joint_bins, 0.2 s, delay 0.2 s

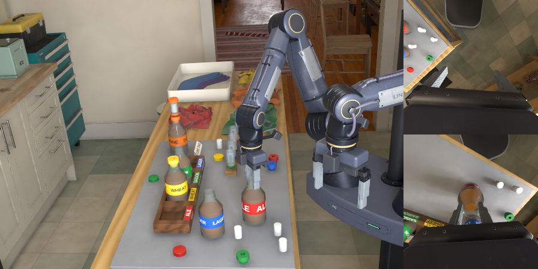R joints 8 9 2 126 -28 47 29, 336 -271 1012, 1 0 -100, 27 96 0, 35. L joints -23 18 3 88 -19 83 30, 429 120 1189, 0 0 -100, 0 100 0, 110. Torso joints 586. Base. Camera 1246 708 1829, -54 -72 -43, -77 63 -9

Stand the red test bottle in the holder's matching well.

127 116 131 118 137 149 118 51 128 128 128 128 128 128 128 255 128 128 128 128
